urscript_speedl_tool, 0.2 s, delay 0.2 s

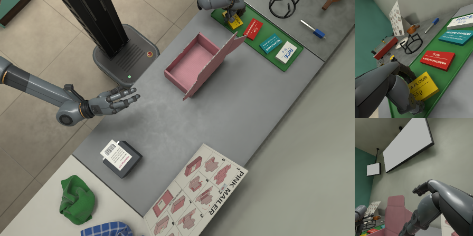R -173 748 196, 77 34 54, 58 -73 -37, 96, tips 17 -13 122, 29 102 125, 6 107 125, -13 40 67. L 276 988 633, 0 100 -1, -84 0 -54, 56, tips 17 -9 123, 27 -80 125, 6 -81 125, -13 -41 67. Base. Camera 1011, 1 99 13, 100 -1 0

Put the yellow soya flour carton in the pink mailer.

speedl(in_tool([0.000, 0.000, 0.000, 0.00, 0.00, 0.00]), a=5) # right
rq_move(0) # right
set_thumb([0.000, 0.000, 0.000]) # right
set_index([0.000, 0.000, 0.000]) # right
set_middle([0.000, 0.000, 0.000]) # right
set_ring([0.000, 0.000, 0.000]) # right
speedl(in_tool([0.000, 0.000, 0.000, 0.00, 0.00, 0.00]), a=5) # left
rq_move(150) # left
set_thumb([0.000, -0.044, 0.000]) # left
set_index([0.000, 0.019, 0.000]) # left
set_middle([0.000, -0.006, -0.004]) # left
set_ring([0.000, 0.000, -0.010]) # left
set_base([0.000, 0.000, 0.00])
